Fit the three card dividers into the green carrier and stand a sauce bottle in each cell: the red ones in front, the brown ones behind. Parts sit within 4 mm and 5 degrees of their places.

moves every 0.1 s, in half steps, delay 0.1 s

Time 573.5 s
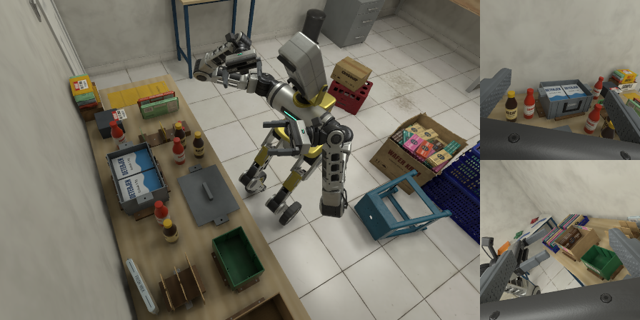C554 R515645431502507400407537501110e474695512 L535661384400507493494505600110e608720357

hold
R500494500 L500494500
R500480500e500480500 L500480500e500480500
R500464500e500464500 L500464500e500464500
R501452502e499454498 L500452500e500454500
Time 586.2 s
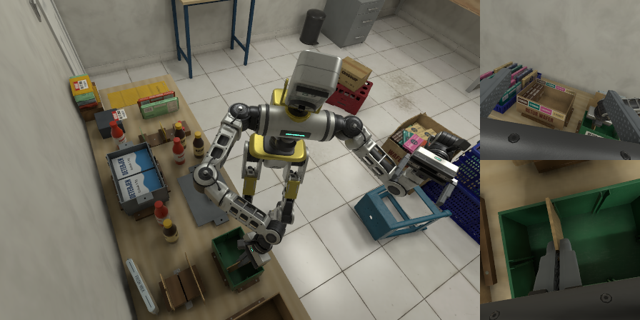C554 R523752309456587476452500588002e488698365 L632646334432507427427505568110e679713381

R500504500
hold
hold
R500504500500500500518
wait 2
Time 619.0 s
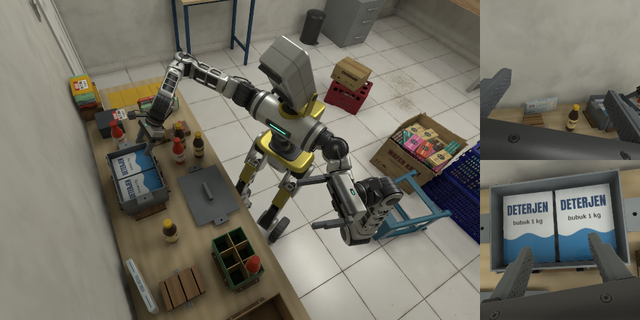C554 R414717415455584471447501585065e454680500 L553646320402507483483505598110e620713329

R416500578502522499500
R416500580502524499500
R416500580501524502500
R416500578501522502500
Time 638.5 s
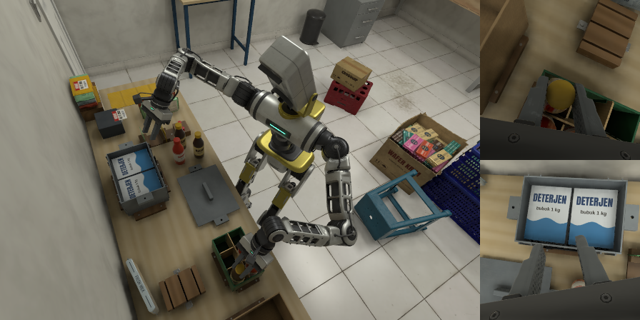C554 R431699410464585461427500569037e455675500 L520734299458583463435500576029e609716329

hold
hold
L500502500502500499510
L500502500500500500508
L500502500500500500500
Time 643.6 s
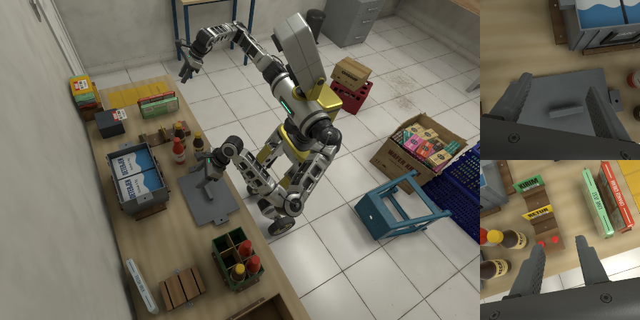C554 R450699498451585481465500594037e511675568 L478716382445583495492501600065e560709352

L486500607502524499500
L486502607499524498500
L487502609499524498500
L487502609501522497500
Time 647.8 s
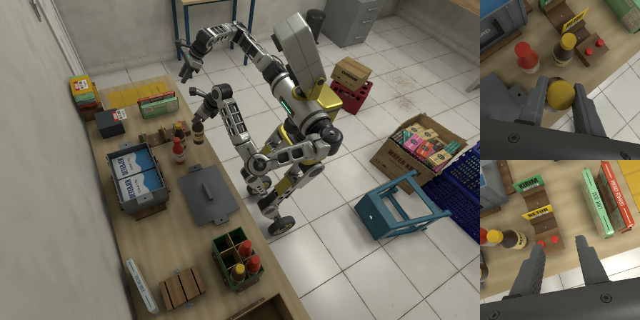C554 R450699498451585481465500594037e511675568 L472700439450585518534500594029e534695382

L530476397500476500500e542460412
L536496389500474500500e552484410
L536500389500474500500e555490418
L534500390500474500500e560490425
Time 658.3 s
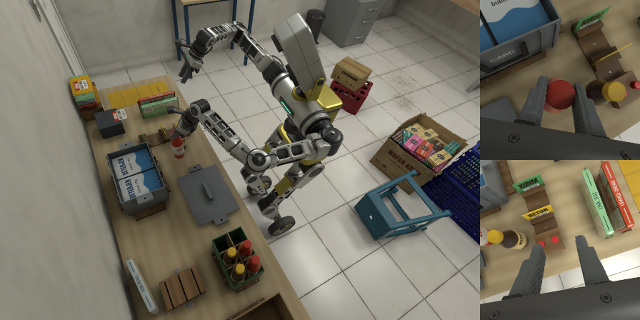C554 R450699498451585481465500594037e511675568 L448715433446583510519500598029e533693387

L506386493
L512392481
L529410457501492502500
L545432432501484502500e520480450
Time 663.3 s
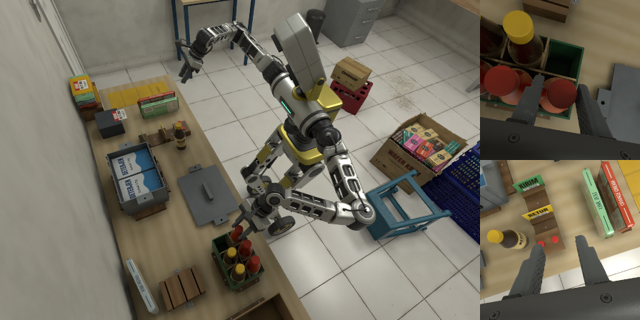C554 R450699498451585481465500594037e511675568 L519734332451583472450500587038e616696337

L498496501
L500480500
L499460503
L495434508
L486420520500502500527
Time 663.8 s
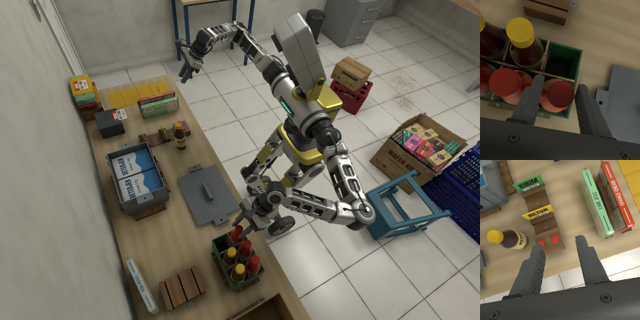C554 R450699498451585481465500594037e511675568 L519728333451583472450500587038e614695337

L470440552500510500500
L452472584500518500500
L440492599501520502500
L439500601501520502500e417510505
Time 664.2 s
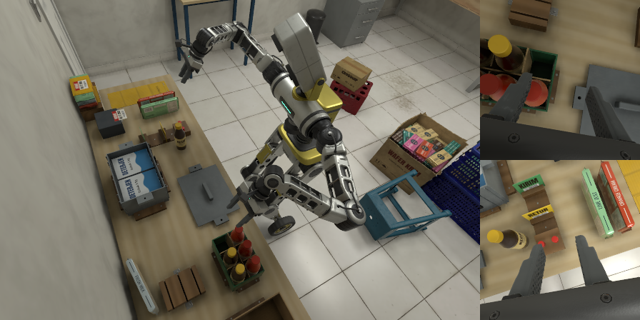C554 R450699498451585481465500594037e511675568 L511717346449583476458500591065e601697336

L441500600499520503500e416508509
L442500602499520503500e414504515
L441500600501520502500e412508522
L441500600501520502500e412508528
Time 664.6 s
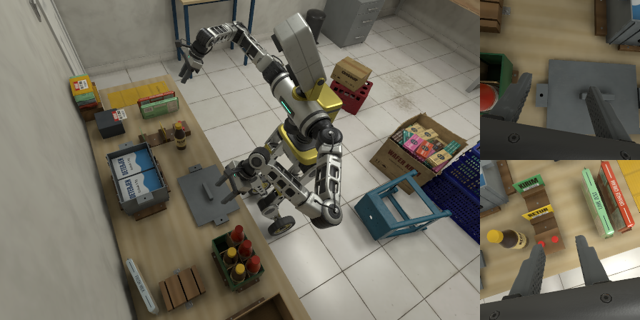C554 R450699498451585481465500594037e511675568 L498717367445582483471500596065e582698339

L441500600501520502500
L441500600501520502500
L441500600501520502500
L444500602501520502500
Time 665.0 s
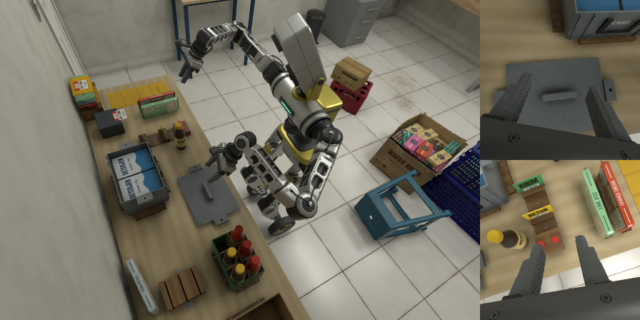C554 R450699498451585481465500594037e511675568 L486717389442581492486499599065e564699348

L444500602499520503500
L441498600499520503500
L441498600501520502500
L443500600501520502500
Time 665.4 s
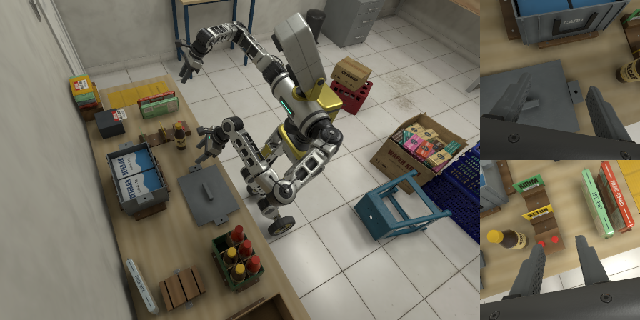C554 R450699498451585481465500594037e511675568 L472717413441581501502500600065e548698361

L444500602501518502500
L444498602501518504500
L443498600500520504500
L442500598499520503500
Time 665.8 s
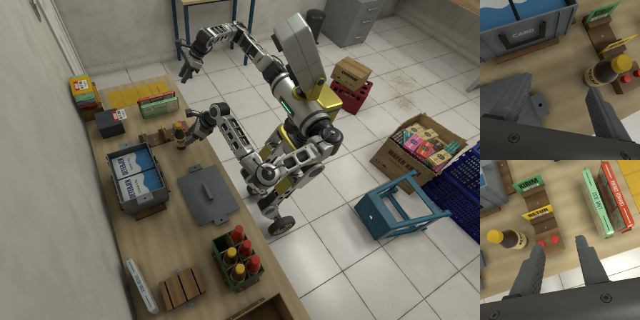C554 R450699498451585481465500594037e511675568 L461717432440580509514500599065e537696377

L446500597501520502500
L450500589501518502500
L461498568501514502500
L473498544501508502500
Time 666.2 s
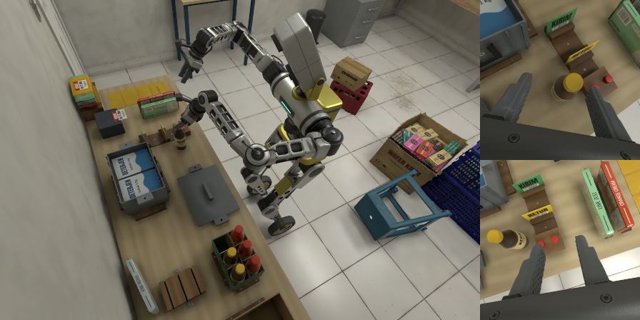C554 R450699498451585481465500594037e511675568 L450717452442580516528500596065e530693395

L486498520501504502500
L496500506
hold
hold
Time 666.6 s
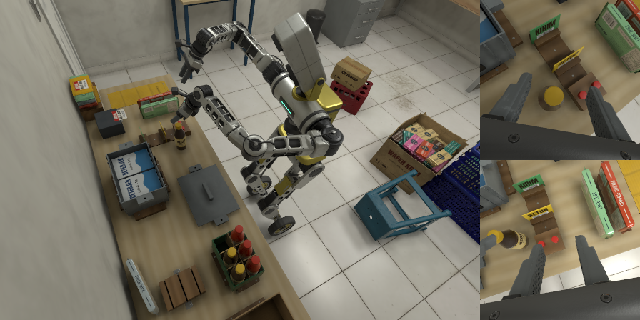C554 R450699498451585481465500594037e511675568 L448717456442579518530501595065e530692398

hold
hold
L497514499
L497530499
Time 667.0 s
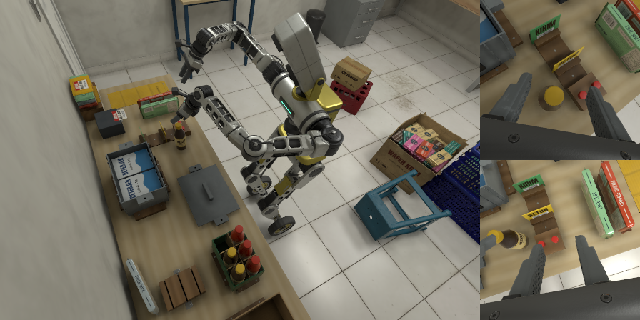C554 R450699498451585481465500594037e511675568 L448718456441579518530500595065e530693398

L496548500
L496558501
L498560501
L500550500
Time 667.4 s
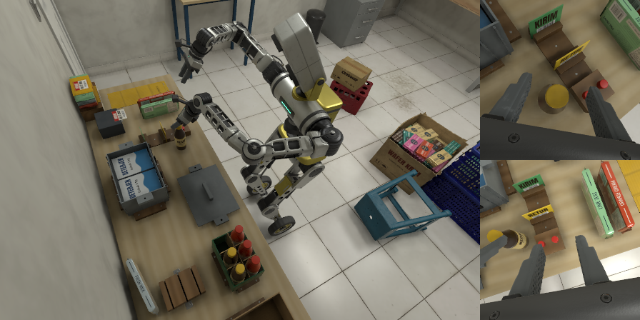C554 R450699498451585481465500594037e511675568 L447729456442579518530500595065e531699397

L500534500
L500520500
L500508500
hold
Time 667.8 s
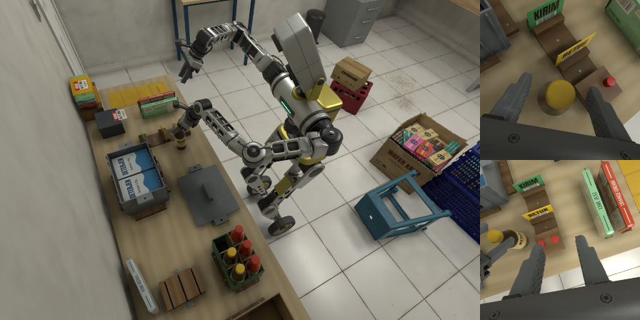C554 R450699498451585481465500594037e511675568 L447734456441579518530500595065e531702397

hold
L500500500500500500460
L500500500500500500460
L500500500500500500460
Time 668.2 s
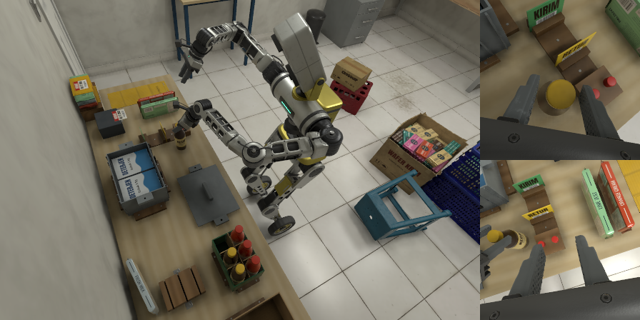C554 R450699498451585481465500594037e511675568 L447734456441579518530500595029e531702397

L500500500500500500490
L500492500500500500490
L500474500500500500490
L500444500
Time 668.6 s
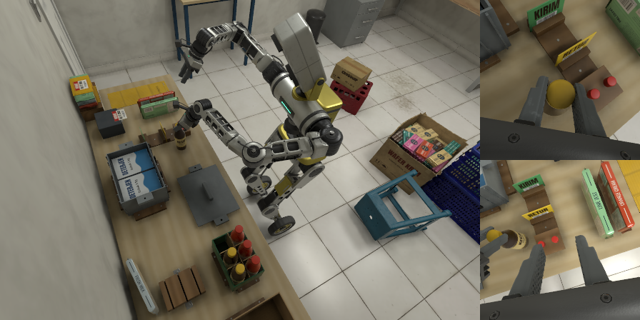C554 R450699498451585481465500594037e511675568 L447731456442579518530500595029e531701397

L500418500
L500400500
L501392502
L505392492501498502500
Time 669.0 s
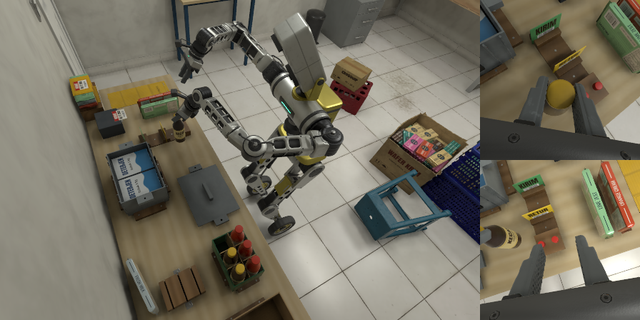C554 R450699498451585481465500594037e511675568 L447710456442579518530500595029e530690399

L512400474501496502500
L522424445500490500500
L534456417500484500500
L543484401500480500500
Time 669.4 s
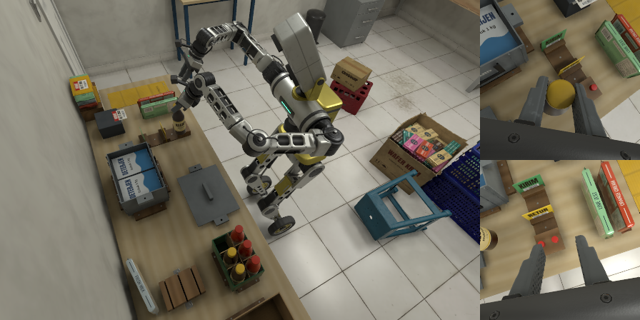C554 R450699498451585481465500594037e511675568 L451697446440579514524500597029e532682391

L545496396500480500500
L546500398500480500500e534520417
L546502398500480500500e538520422
L545502396500480500500e541518427
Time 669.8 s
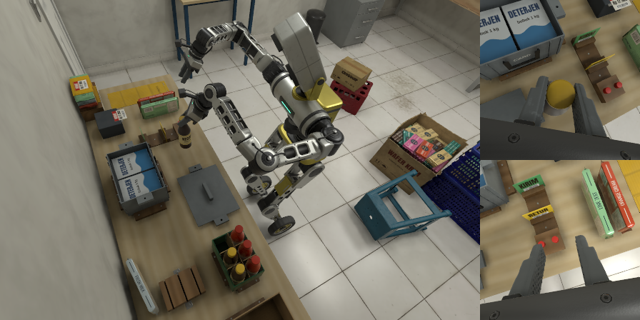C554 R450699498451585481465501594037e511675568 L461696424439579505509500600029e539685373

L545502396500480500500
L546500398500480500500
L548500397500480500500
L548500397500482500500
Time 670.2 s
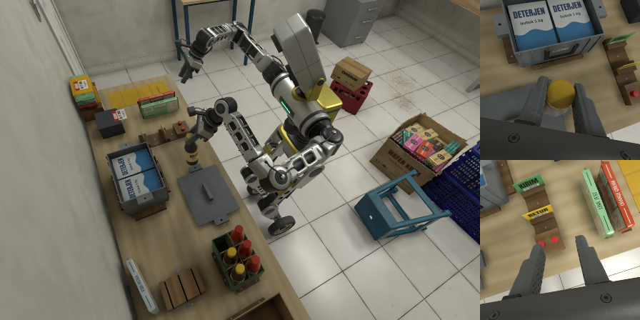C554 R450699498451585481465500594037e511675568 L471696402438579496495500600029e549688359

L546500398500482500500
L546498398500480500500
L546500398500480500500
L546500398500480500500
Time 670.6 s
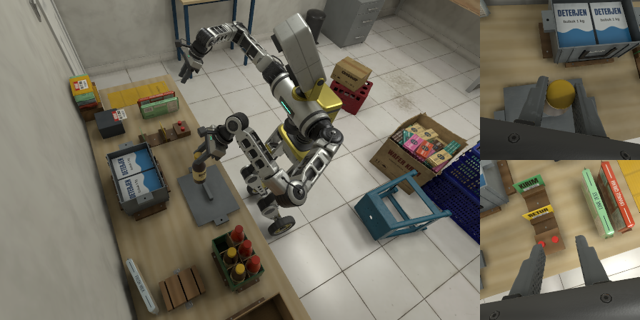C554 R450699498451585481465500594037e511675568 L480697380439579488481500598029e563690348

L546498398500480500500
L548498399500480500500
L548498399500480500500
L546498398500480500500
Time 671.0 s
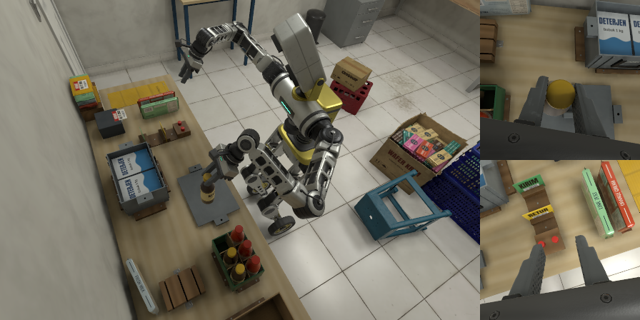C554 R450699498451585481465500594037e511675568 L492697355442579478465500594029e577691341

L546498398500480500500
L548498397500480500500
L548498399500482500500
L543510409500484500500
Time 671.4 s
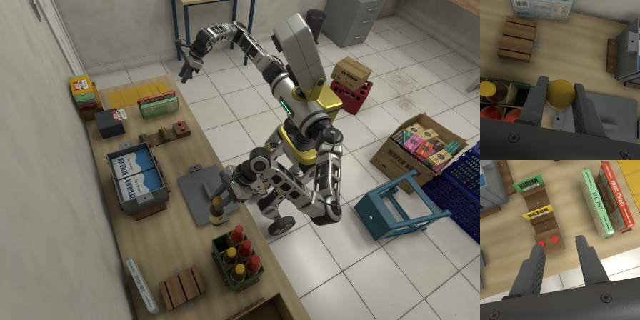C554 R450699498451585481465500594037e511675568 L500697336445579472454500589029e590692337

L535532427499486498500
L521546452499490498500
L510544479
L503530497
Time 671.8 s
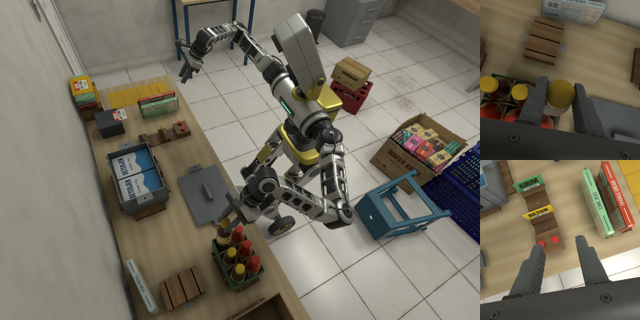C554 R450699498451585481465500594037e511675568 L505705325448579468447500585029e598694336

L501512502
hold
hold
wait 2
L501506502
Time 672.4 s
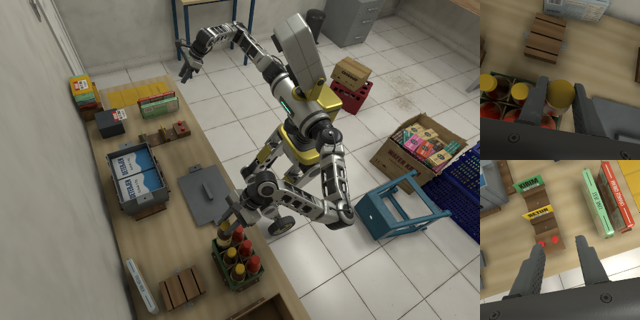C554 R450699498451585481465500594037e511675568 L505707325448579468447500585029e598695336

L501514502
L503526501
L502532499
L500542500
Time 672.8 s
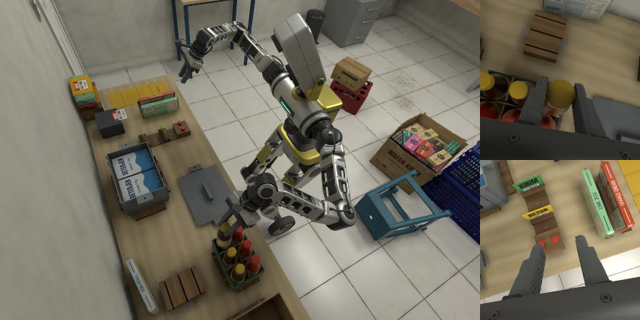C554 R450699498451585481465500594037e511675568 L505712325448579468447500585029e600696336

L500550500
L503562501
L503568501
L500562500
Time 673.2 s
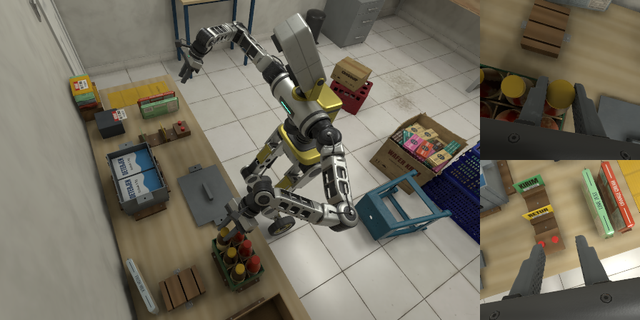C554 R450699498451585481465500594037e511675568 L506725325448579468447500585029e604700336

L500550500e509504501
L501534502
L503518501
L500508500
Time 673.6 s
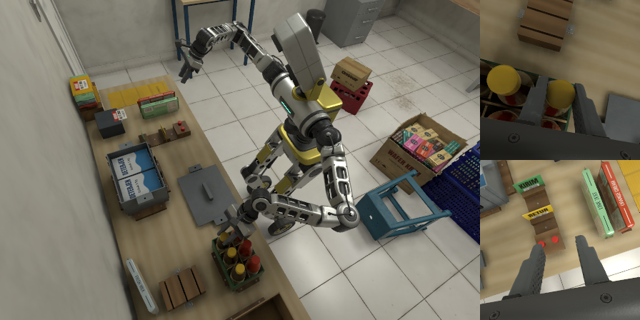C554 R450699498451585481465500594037e511675568 L506733325448579468447500585029e605701336

L500502500
hold
hold
L500504500500500500510
L500504500500500500509
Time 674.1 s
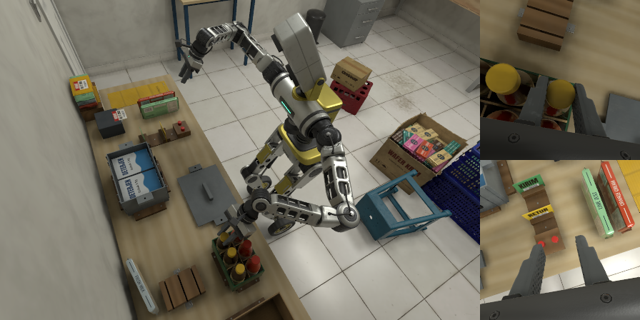C554 R450699498451585481465500594037e511675568 L506733325448579467447500585029e605701336

hold
hold
L500488500
L500472500
